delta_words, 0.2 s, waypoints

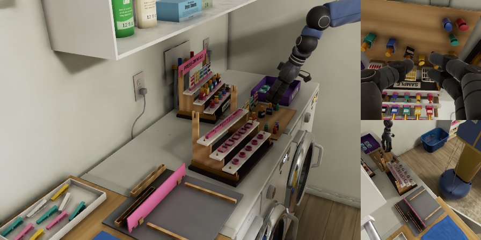R 371 595 1325, -34 92 18, -48 0 -88, 23, tips 0 -23 176, 15 23 177, -15 23 177. Camera 720, -2 46 89, 100 4 0

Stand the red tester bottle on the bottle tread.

R left 34 down 14 near 1 tipnear 4 ccw 3 tipright 8 close 18t500508497i500494498m500494498
